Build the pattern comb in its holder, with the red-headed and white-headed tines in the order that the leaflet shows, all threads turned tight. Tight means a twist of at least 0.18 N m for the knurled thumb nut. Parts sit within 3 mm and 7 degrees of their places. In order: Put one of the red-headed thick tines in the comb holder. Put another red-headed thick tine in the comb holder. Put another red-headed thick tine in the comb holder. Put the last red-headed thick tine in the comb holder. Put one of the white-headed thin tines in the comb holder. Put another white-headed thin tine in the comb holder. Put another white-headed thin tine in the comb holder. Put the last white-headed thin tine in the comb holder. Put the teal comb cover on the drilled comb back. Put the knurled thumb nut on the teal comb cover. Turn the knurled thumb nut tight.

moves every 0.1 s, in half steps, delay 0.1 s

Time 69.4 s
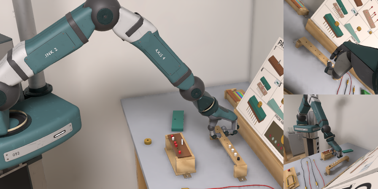C526 R557688541499600500597501523004t517533606i518561607m506543574e470573516

R509536496
R501528497
R499520498
R499512498
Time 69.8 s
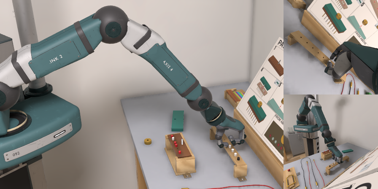C526 R559695540500600500597500523004t517533606i518561607m506543574e473578516

hold
Ri500501501
hold
Rt500500501
Ri499501502
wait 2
Rt500505500i500496501
hold
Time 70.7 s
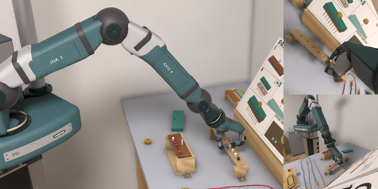C526 R559695540501600500597499523004t517533607i518560608m506543574e473578516

Ri500495500
Rt500497500i500495500
Ri500499500
Rt500500499i500499499
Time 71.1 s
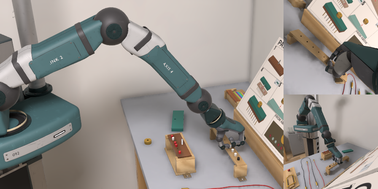C526 R559695540501600500597499523000t517535607i519556608m506543574e473578516

Rt501504498i501497498m500500497
hold
Rm501500497
Rm501500497
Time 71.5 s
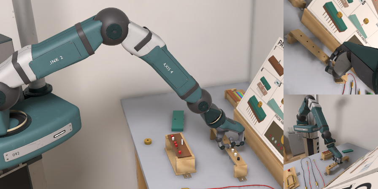C526 R559695540501600500597499523000t518536606i519555607m506543571e473578516

R498498501m500500497
R498486501m500500497
R500472500m500500497
R499456498
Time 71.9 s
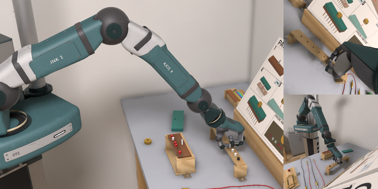C526 R559693541500600500597500523000t518536606i519555607m506543567e472576516

R497444499
R491428501i500497499m500501498
R479420505
R446442510501496502500
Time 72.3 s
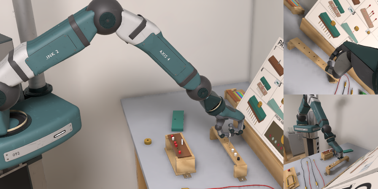C526 R557677541501600500597499523000t518536606i519555607m507544565e466565515

R416472518499492503500
R402492522498490501500
R397500523500490500500
R397504523501490502500
